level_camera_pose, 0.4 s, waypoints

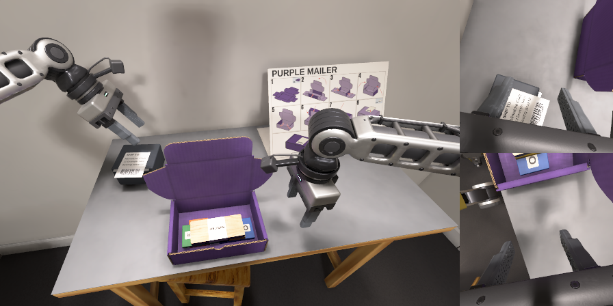R 155 406 251, 0 100 0, -16 0 99, 66. L -239 323 422, 49 87 7, 15 0 -99, 65. Base. Camera 1299, 0 69 72, 100 0 0
R539602313500600500484500599066 L440581355549587507515500401065 B500500500

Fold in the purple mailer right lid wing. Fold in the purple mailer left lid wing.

R539601312500600500484500599066 L440580355549587508515500401065 B421500500
